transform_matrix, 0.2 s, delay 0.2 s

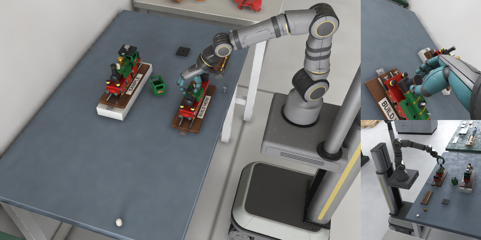R 470 154 154, 0 0 -100, 95 31 0, 28, tips 12 19 104, 20 60 106, 6 60 106. Base. Camera 184 1091 1061, 22 -64 -74, -95 -32 -1
matrix: -0.306 0.952 -0.002 0.470 0.952 0.306 0.002 0.154 0.003 -0.001 -1.000 0.154; gripper: 0.028; thumb: 0.012 0.019 0.104; index: 0.020 0.060 0.106; middle: 0.006 0.060 0.106
base: 0.000 0.000 0.000

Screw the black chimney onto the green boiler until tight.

matrix: -0.303 0.953 -0.001 0.471 0.953 0.303 0.001 0.154 0.001 -0.001 -1.000 0.155; gripper: 0.021; thumb: 0.012 0.024 0.104; index: 0.020 0.054 0.106; middle: 0.006 0.054 0.106
